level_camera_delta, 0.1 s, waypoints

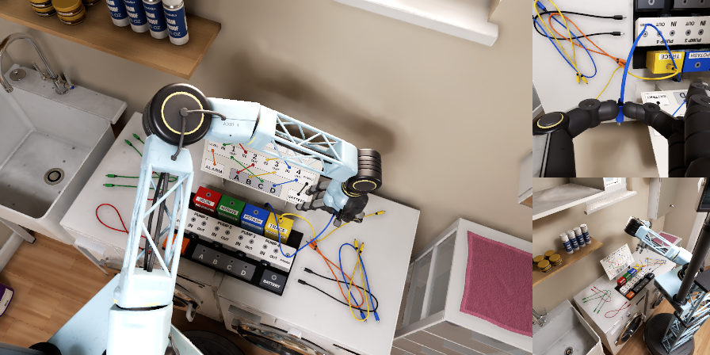R 259 1114 490, -6 100 3, -90 -7 43, 3, tips 0 -15 159, 30 102 174, 0 12 161, -30 95 176. Base. Camera 1401, 4 88 48, 100 -5 0

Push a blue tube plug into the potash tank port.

R445420505499465501497t500516489i500506496m500475482r500500500 B500500500
